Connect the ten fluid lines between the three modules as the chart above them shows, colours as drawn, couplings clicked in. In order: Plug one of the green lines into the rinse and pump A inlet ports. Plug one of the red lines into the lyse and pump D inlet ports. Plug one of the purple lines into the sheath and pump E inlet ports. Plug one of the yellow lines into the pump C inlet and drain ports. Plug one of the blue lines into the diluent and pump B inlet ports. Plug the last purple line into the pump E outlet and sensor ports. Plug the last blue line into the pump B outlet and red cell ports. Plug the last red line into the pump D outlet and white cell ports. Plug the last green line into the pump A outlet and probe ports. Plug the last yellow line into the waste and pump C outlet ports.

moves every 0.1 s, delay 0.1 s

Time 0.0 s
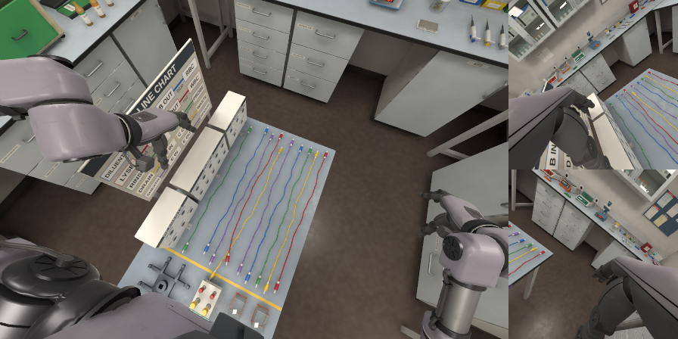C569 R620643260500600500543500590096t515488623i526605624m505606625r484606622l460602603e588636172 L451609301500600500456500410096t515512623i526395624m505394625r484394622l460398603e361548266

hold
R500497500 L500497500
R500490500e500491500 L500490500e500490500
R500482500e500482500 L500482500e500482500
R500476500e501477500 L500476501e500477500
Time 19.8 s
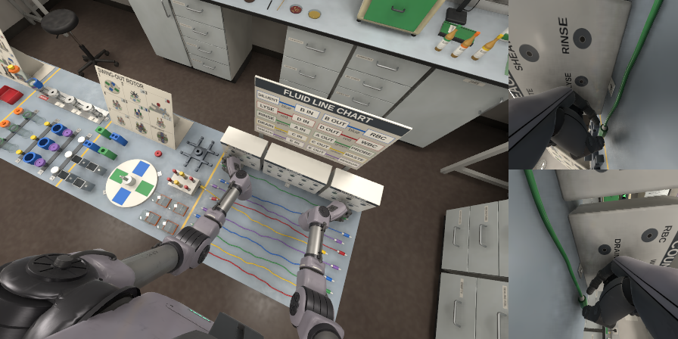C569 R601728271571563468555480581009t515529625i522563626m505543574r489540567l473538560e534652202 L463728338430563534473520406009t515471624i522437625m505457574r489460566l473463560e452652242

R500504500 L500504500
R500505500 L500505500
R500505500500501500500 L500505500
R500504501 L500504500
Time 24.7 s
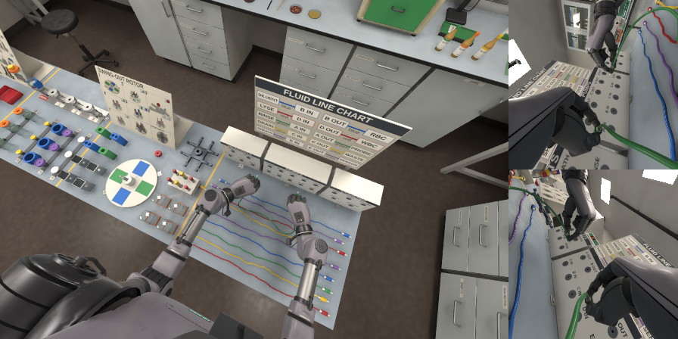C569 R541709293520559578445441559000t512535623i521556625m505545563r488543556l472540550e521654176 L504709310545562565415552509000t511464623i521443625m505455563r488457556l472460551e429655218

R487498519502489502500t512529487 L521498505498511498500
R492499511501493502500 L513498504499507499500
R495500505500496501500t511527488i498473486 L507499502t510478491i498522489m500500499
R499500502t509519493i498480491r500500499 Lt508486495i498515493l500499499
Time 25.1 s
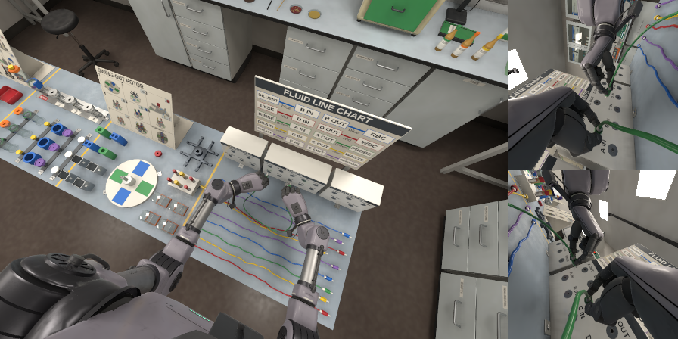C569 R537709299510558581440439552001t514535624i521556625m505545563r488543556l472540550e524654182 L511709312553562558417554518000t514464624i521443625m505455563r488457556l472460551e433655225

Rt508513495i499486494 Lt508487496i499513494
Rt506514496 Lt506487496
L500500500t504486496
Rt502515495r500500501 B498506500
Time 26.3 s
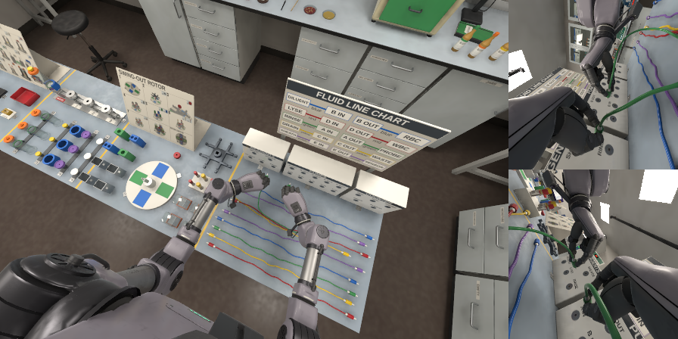C569 R536709299510558581440439552002t516534624i521557626m505545563r488543556l472540550e525654183 L511709312553562558417553518002t516466624i521442625m505455562r488457556l472459550e434655225

hold
hold
hold
Rt502515495
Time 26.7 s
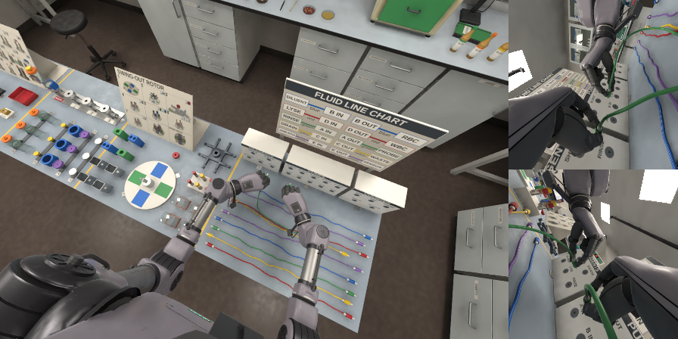C569 R537709299510558581440439551002t516534624i521557626m505545563r488543556l472540550e524654183 L511709312553562558418554518002t515465624i521442625m505455562r488457556l472459550e433655225

hold
hold
R497512511501497500500 L504513508501501499500
R494523521502494499500 L507524515503501498500
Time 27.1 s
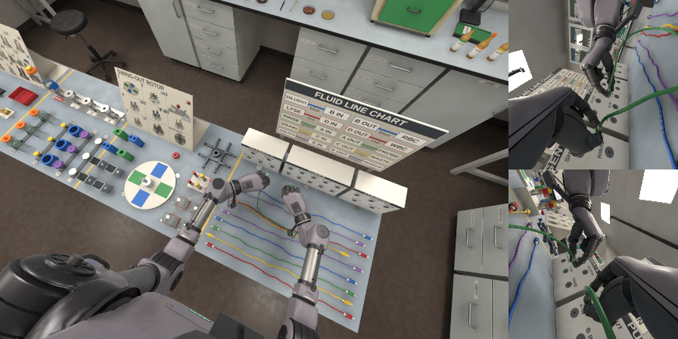C570 R536711301508558581439439550002t515534624i521557626m505545563r488543556l472540550e526654186 L512711312554562558418554519002t515465624i521442625m505455562r488457556l472459550e434655228

R498521526503494499500t503516495i499485494 L508522520t503485495i499515494l500501501
R500516520501496500500t503519493i498482492 L506516516t503482493i498518492
R502510513500498500500t503522491i498479490 L505510511t504479492i498521490
R503506510t504525490i498476488 L503506508t504487496i499514495
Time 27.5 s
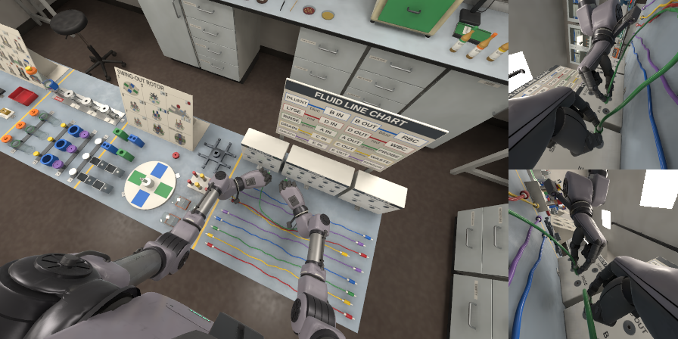C569 R536718310504556583436438545001t513534624i521557625m505545563r488543556l472540550e536652200 L515718320555559559419555520001t514465624i521442625m505455562r488457556l472460551e437654240

R503504507t505522492i498478490 L502504506
R502502505t506513496i499486495r500500499 L502502505
R501501504i499487495 L502501504i499514494
R501501503 L501501502
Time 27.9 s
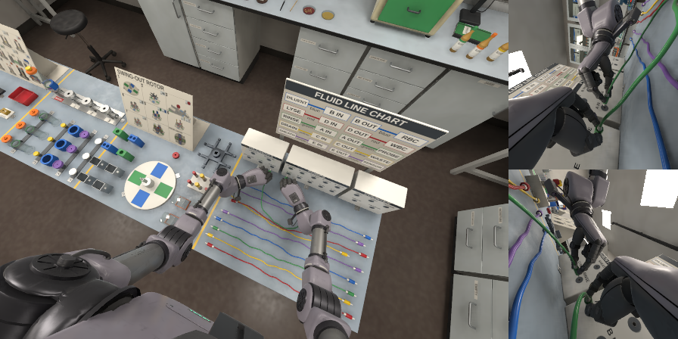C569 R537719312504556583436438545001t513534624i521557626m505545563r488543555l472540550e539651205 L516719322555559559419555520002t515465624i521442626m505455562r488457556l472460551e439653244

R501501502 L501501502
hold
L500500500
hold
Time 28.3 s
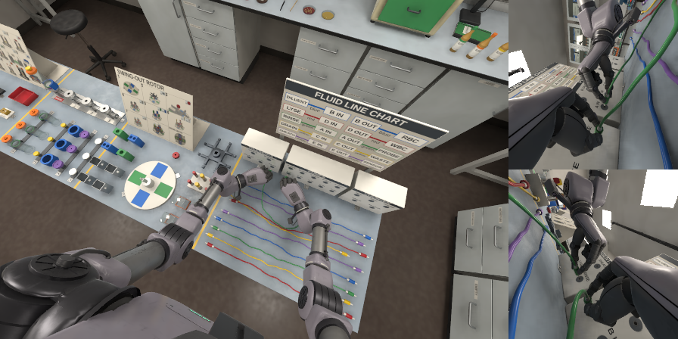C569 R537719312504556583435438545002t514534624i521557626m505545563r488543555l472540550e539650205 L516719322555559559419555520002t515465624i521442625m505455562r488457556l472460551e439653245

hold
R500500500498502501500 L501500503500501500500
R500500501496503501500 L503500505
R500500503497503501500 L503499507500501501500
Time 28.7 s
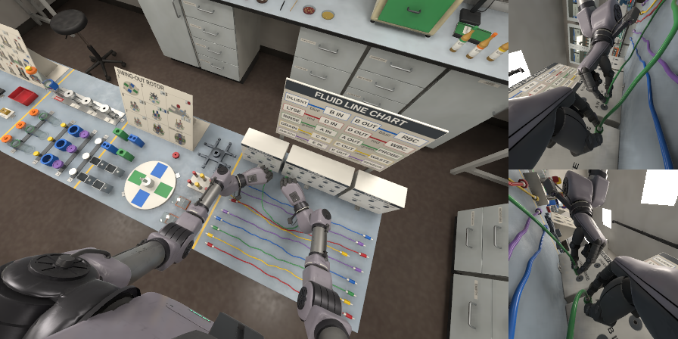C569 R537719312505558582437439547002t514534624i521557626m505545563r488543555l472540550e539651205 L517719323555559559419555521002t515465624i521442625m505455562r488457556l472460551e439653245

R502500505 L502499506
R504500506 L502500505
R503500505 L502500504
R502500504 L502499504
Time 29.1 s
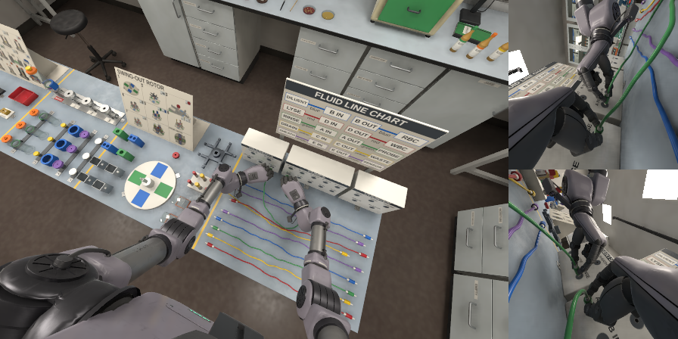C569 R538719314506559581438439549002t514534624i521557626m505545563r488543555l472540550e538650206 L517719325555560558419554521002t515465624i521442625m505455562r488457556l472460551e441652248

R502499505 L501499504t503483494i499516493
R502499505 Lt503480493i498519492
R502499504t504517494i499484493r500500501 L502498504t504477491i498521490
R502499504t503520492i498481491 Lt505475489i498524488
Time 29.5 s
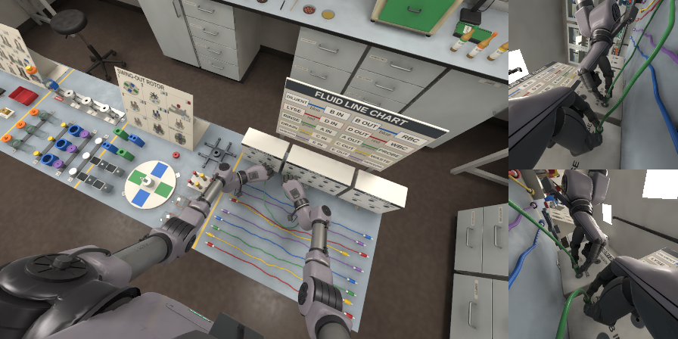C569 R538719315506559580438439549002t515534624i521557626m505545563r488543555l472540550e539649208 L518719325555560558418554521001t514465624i521443625m505455562r488457556l472460551e441652249

R503498505t504523491i498478489 Lt506472488i498526486
Rt505526489i498476487 Lt506471487i498528485
Rt506529488i498474486
Rt507530486i498473485
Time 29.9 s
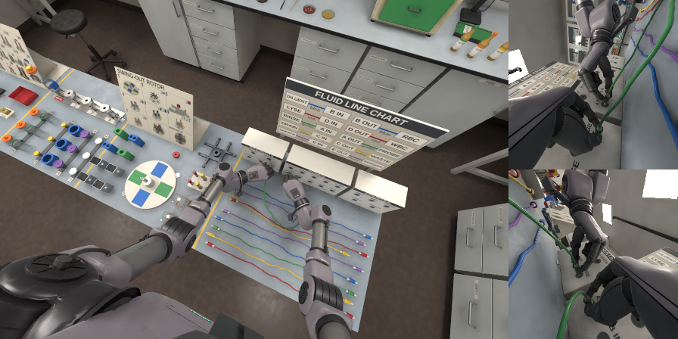C570 R539719316506559580438439550001t513534624i521556625m505545563r488543556l472540550e540649208 L518719326555560558418554521000t513464624i521443625m505455562r488457556l472460551e441652249

hold
hold
R502498505 L503499504
R502497506 L503499505
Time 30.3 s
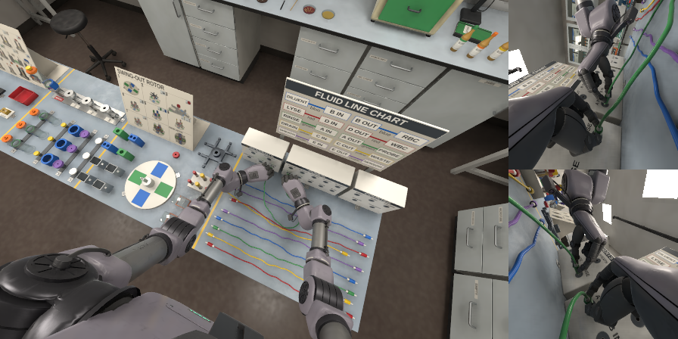C570 R539719316506559580438439550001t513535624i521556625m505545563r488543556l472540550e540649209 L518719326555560558418554521000t513464624i521443625m505455562r488457556l472460551e442651250

R503496507 L504498507
R503496509 L505497508
R504496511 L505496509
R504495512 L506495510
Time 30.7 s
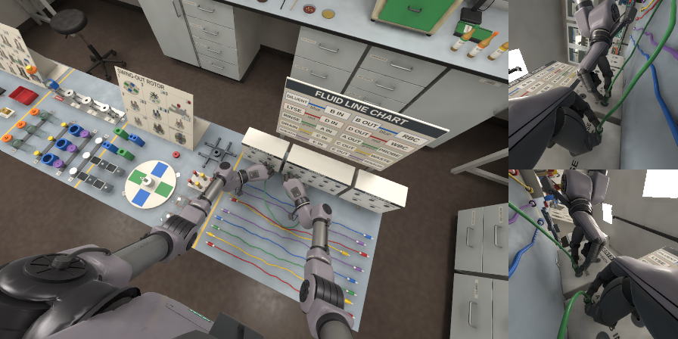C570 R539719316506560580438439550001t513534624i521556625m505545563r488543556l472540550e541649210 L518719326555561558418554521000t513464624i521443625m505455562r488457556l472460551e442651251

R505493513 L506494512
R506493515 L507494513
hold
hold
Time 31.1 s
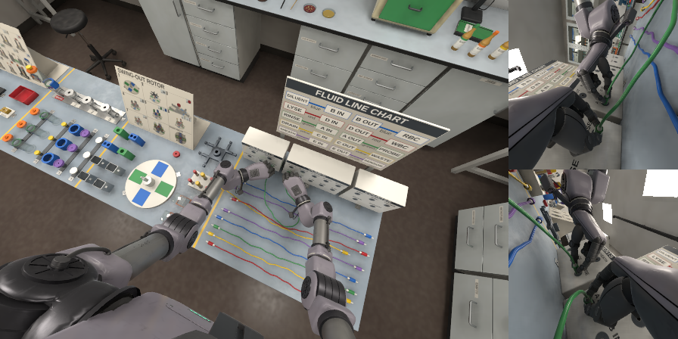C570 R540719318506560580438439550001t514534624i521556625m505545563r488543556l472540550e542648212 L519719327555561558418554521000t513464624i521443625m505455562r488457556l472460551e443650252

Rt505530487i498472485 Lt505472487i498527485
R505493511 L505495509
hold
hold
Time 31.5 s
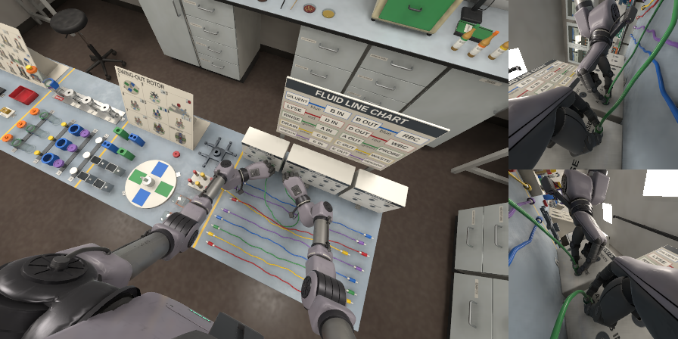C570 R540719318506560580438439550001t514534624i521556625m505545563r488543556l472540550e542647212 L519719328554561558418554521000t513464623i521443625m505455562r488457556l472460551e443650253

R503497507501500500500t504523492i498479490 L503497505t504478491i498521490
R501499502500499500500t501508498i499492497 L501499502501500500500t501492498i499507498
R500499499t501500500i500501500 L499498499t501500500i500499500
R499496495t500499500 L496496495t500501500
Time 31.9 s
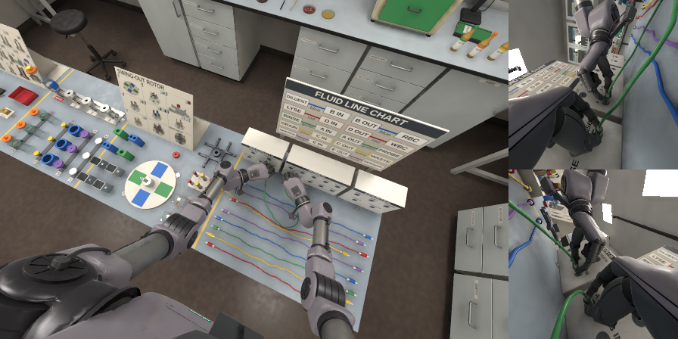C569 R539719317505560580438439550002t513533624i521556625m505545563r488543556l472540550e541648211 L519719327554561558418554521001t512465624i521442625m505455562r488457556l472460551e443651252

R498490485 L491490487
R495486473t500499500i500501500 L484485478t500501500i500499500
R492484463t501497500i501504500m500499503r500499503l500499502 L481484468t501505500i500495500m500501504r500501503l500501503
R490483461t501495500i500507500m500499506r500499505l500499504 L480484465t502506501i501494501m500501506r500502506l500501504
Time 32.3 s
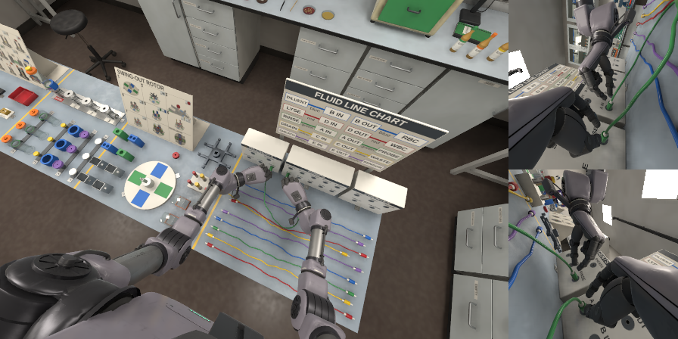C569 R538715310505560580438439550004t513532624i521557625m505545563r488543556l472540551e534652200 L514714321554561558418553521003t513466624i521441625m505455562r488457556l472460551e438654242

R490486464m500500507r500499505l500499505 L483487466r500503507l500501504
R491490472t501498500m500500506r500499505l500499505 L487490473m500500506r500502506l500501505
R494493482i500502501m500500506r500499505l500499504 L492492483i500499500m500500506r500500505
R496496488r500499504l500499504 L495495489l500501503
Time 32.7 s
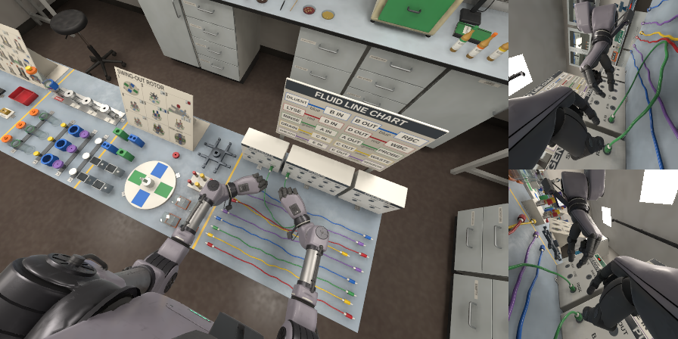C569 R534709296505560580438439550011t514528624i522564625m505544571r488541562l473539556e524654182 L507709308554561558418553521010t515471624i522436626m505456570r489460563l473462557e429655224

R499498494r500499503 L497498495m500500503l500501502
Lr500500501
R500500500
hold
B499499500
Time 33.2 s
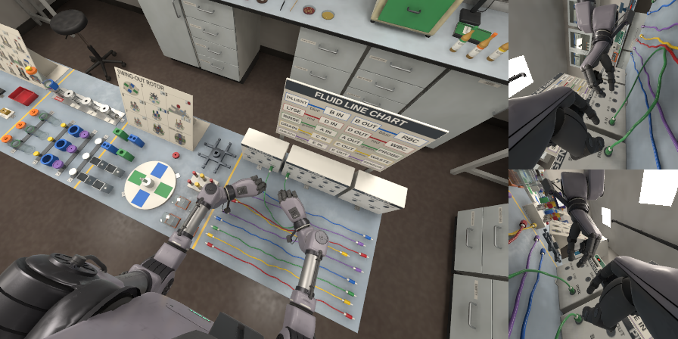C569 R533709294505560580438439550011t515528624i522565626m505544574r489540566l473538559e522654178 L506708306554560558418554521011t514471624i522436626m505456574r489460566l473463560e427655221

B495494500
B486485500
B475474500
B465465500
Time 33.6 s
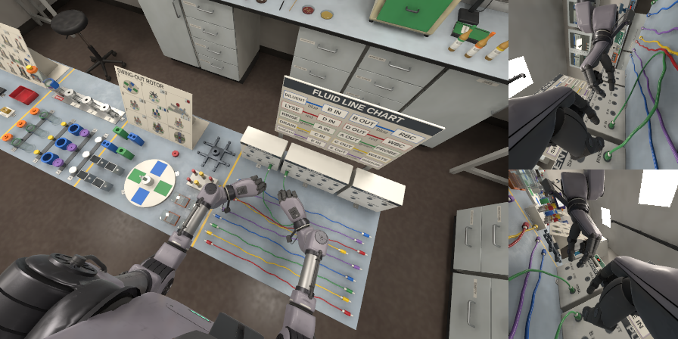C569 R533709294505560580438439549011t515528624i522565626m505544574r489540566l473538559e521654180 L506708307555560558418553521011t514471624i522436626m505456574r489460566l473463560e426655223

B460460501
B457457501
B458458501
B463462500
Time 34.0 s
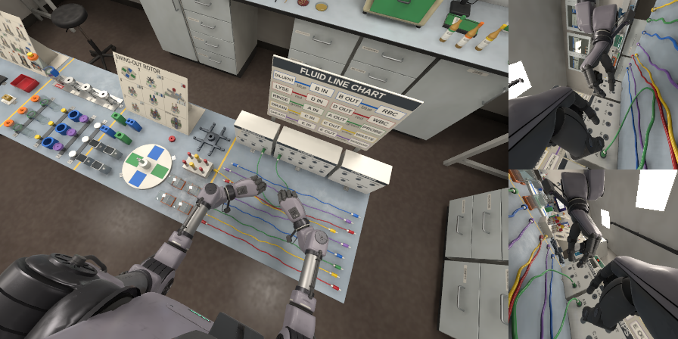C569 R533709293505560580438439550011t515528624i522565626m505544574r489540566l473538559e521654182 L506708306555561558418554521011t515471624i522436626m505456574r489460566l473463560e426655224

B470469500
B479479500
B490490500
hold
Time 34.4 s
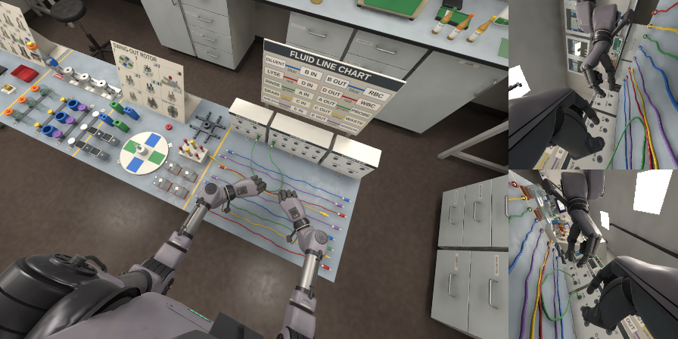C570 R533709293505560580438439550011t515528624i522565626m505544574r489540566l473538559e521654179 L506709306554560558418554521011t515471624i522436626m505456574r489460566l473463560e427655222

hold
hold
hold
hold
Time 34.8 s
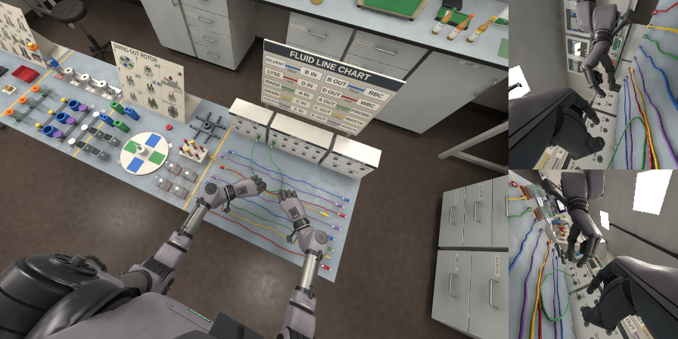C569 R533709294505560580438439549011t515528624i522565626m505544574r489540566l473538559e522654179 L506708306554560558418554521011t515471624i522436626m505456574r489460566l473463560e427655221

R523500493500503495500t500499501i500499500 L481500511503497504500t501499500i500501500
R545500486500507490500t500501500i500497499 L463500520506493507500
R546500485499516491500t500501500i500499499 L463500519505486505500
R536500489499524495500 L472500515504478502500
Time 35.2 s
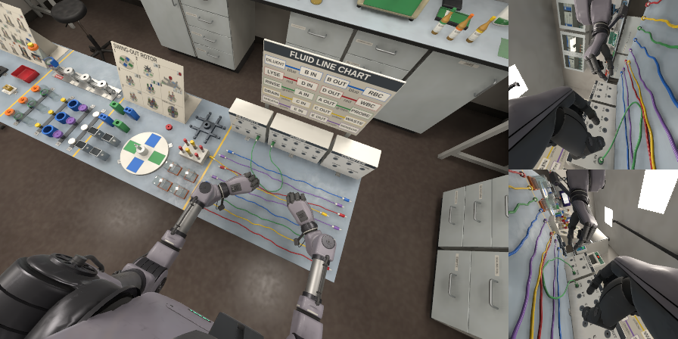C569 R545709290515560579436445554010t515528624i522563625m505544574r489540566l473538559e526655175 L496709312547560565414547518009t515471624i522436626m505456574r489460566l473463560e422654222

R530500490500529498500i500501500 L477500512503474500500
R530499491500529499500 L479500511502473499500
R531499492499530500500 L479499512501473499500
R531499493498530500500 L479500512500473499500
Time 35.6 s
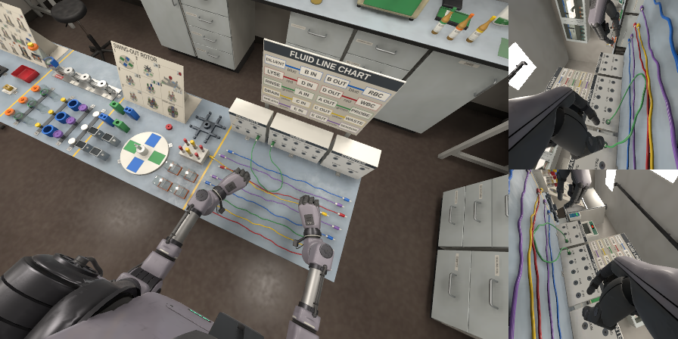C569 R561709285549560563465447577010t515529624i522564625m505544574r489540566l473538559e520653168 L484708319517558579414548484009t515471624i522436626m505456574r489460566l473463560e420653214

R531501492497530500500 L479501514499471500500
R531502493496529500500 L478502515498470500500
R529503494496527500500 L480503514498472500500
R527505495495525501500 L480505514497473501500
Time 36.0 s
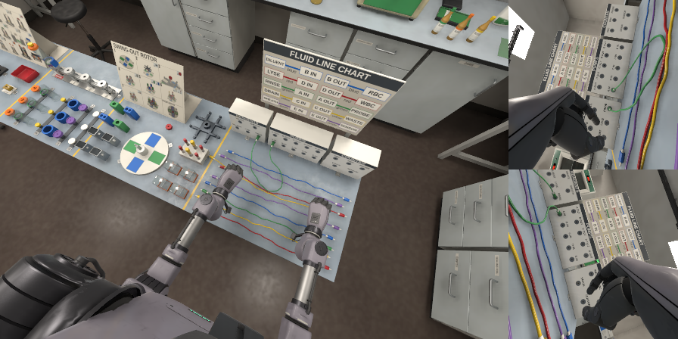C569 R575710280569563536499451587010t515529624i522564625m505544574r489540566l473538559e516653173 L474710325485560578427547450009t515471624i522437626m505456574r489460566l473463560e427653211

R526507495494523501500 L481507514496473502500
R526508495493522500500 L481509514495473503500
R525510496491521500500 L482510515494474504500
R525512497490521501500 L481511515493474505500
